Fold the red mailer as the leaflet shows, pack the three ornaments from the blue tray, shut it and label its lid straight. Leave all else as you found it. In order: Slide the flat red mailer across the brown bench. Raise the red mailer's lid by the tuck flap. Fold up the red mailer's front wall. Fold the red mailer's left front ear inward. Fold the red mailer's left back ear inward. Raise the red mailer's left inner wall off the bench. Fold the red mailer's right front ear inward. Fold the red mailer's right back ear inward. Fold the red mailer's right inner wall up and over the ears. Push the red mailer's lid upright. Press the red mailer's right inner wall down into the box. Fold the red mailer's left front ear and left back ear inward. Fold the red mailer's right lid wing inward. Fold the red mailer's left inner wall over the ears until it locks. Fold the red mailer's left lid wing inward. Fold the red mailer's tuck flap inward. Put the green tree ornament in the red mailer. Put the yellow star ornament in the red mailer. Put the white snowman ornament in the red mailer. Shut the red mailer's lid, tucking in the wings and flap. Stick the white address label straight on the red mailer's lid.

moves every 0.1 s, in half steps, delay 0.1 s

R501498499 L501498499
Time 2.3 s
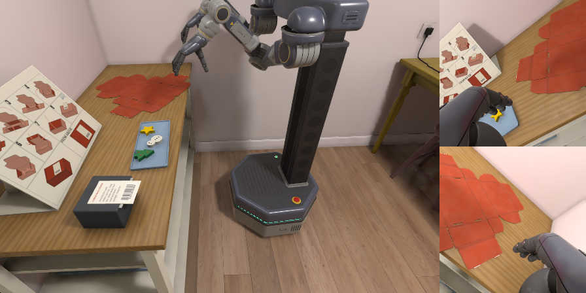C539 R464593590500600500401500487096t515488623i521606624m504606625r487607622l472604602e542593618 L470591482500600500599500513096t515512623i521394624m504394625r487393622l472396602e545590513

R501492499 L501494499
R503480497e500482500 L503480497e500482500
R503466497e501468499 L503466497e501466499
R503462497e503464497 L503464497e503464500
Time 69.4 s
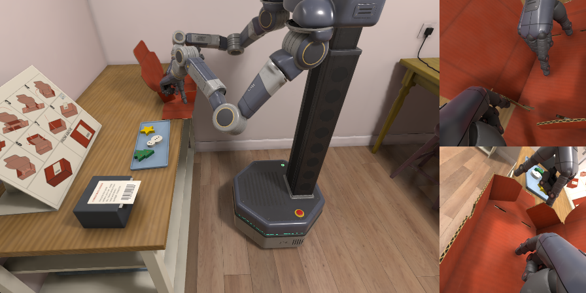C539 R446635536499600499485499401072t515487622i515604624m506544575r490540566l479539560e519597583 L450624491500600499579500439071t516512623i516396624m506457575r490460566l479461560e506605414

Rt498506501 L501502541
L498502524
Li500499499
hold
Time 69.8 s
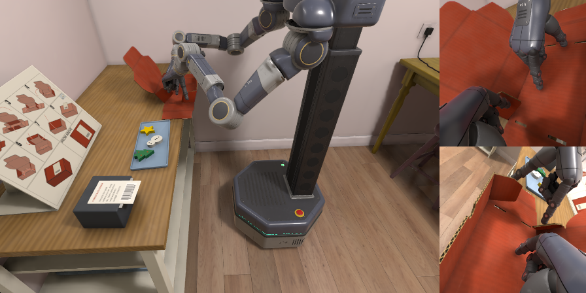C539 R446635537499600500485499401072t515487622i515604624m506544575r490540566l479539560e519597583 L449624497500600499579500439071t516512623i516396624m506457575r490460566l479461560e504603418

Li500498499
hold
Li500494498
Li500493498
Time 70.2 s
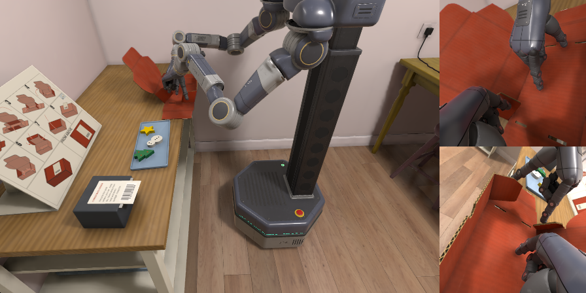C539 R446635537499600500485499401072t515487622i515604624m506544575r490540566l479539560e519597583 L449624497500600500579500439070t516512623i516398625m506457575r490460566l479461560e504604418

L499502501
Li500496498
hold
hold
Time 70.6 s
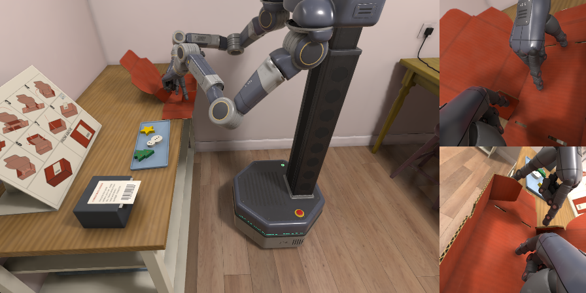C539 R446635537499600500485499401072t515487622i515604624m506544575r490540566l479539560e519597583 L449625497500600500579500439073t516512623i515392623m506457575r490460566l479461560e504604418

Li500499500
hold
Li500501500
hold
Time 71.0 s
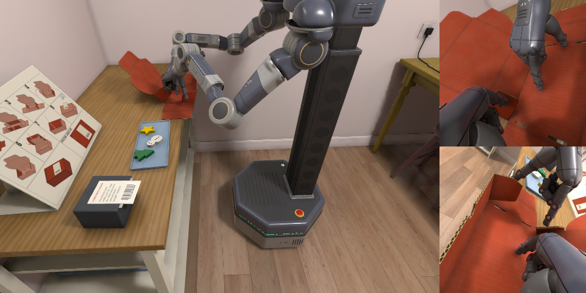C539 R446635537499600500485499401072t515487622i515604624m506544575r490540566l479539560e519597583 L449625497500600500579500439073t516512623i515392623m506457575r490460566l479461560e504604418

Li500501500
Rt499505501 Li500502500
Ri503487503 Li500503501
Li500504502
